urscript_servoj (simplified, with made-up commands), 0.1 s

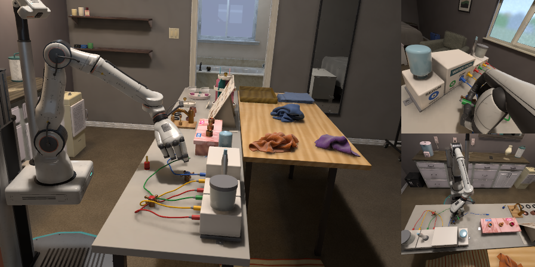R joints -8 4 121 -73 57 115, 618 -67 66, 36 0 -93, 20 -98 8, 0, tips 24 51 154, 26 79 157, 9 64 89, -15 61 80, -31 59 72. Torso joints 350. Base. Camera 547 -1403 672, 9 94 -34, 100 -8 4
servoj([-0.1373, 0.0634, 2.1052, -1.2788, 0.9883, 2.0098])
rq_move(255)
set_thumb([0.024, 0.051, 0.154])
set_index([0.026, 0.079, 0.157])
set_middle([0.009, 0.064, 0.089])
set_ring([-0.015, 0.061, 0.080])
set_little([-0.031, 0.059, 0.072])
set_torso([0.350])
set_base([0.000, 0.000, 0.0000])

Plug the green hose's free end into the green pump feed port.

servoj([-0.1686, 0.1701, 2.0249, -1.3699, 1.1697, 2.0957])
set_thumb([0.027, 0.066, 0.147])
set_index([0.029, 0.064, 0.148])
set_ring([-0.015, 0.061, 0.079])
set_little([-0.030, 0.059, 0.073])
set_base([0.000, 0.000, 0.0001])
